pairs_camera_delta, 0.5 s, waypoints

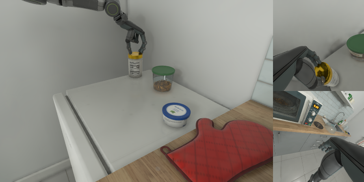R -77 352 -341, 1 88 47, 98 10 -19, 114, tips 18 -13 147, 25 124 148, 5 125 149, -15 125 145, -33 123 122. L -2 -220 934, 1 89 46, -86 24 -44, 46, tips 16 -23 147, 28 -86 148, 7 -86 148, -12 -48 72, -25 -48 65. Camera 391, -1 -88 -47

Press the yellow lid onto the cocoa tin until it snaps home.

R: position x=+3 y=-3 z=+3 rotation rx=-0.3 ry=-0.1 rz=+0.2 | L: position x=-8 y=-28 z=-33 rotation rx=-0.4 ry=-0.4 rz=+0.7 grip=+68 thumb thumb_x=+1 thumb_y=+35 thumb_z=-1 index index_x=+1 index_y=-36 index_z=+0 middle middle_x=+0 middle_y=-38 middle_z=+0 ring ring_x=+0 ring_y=+0 ring_z=+5 little little_x=+0 little_y=+0 little_z=+5
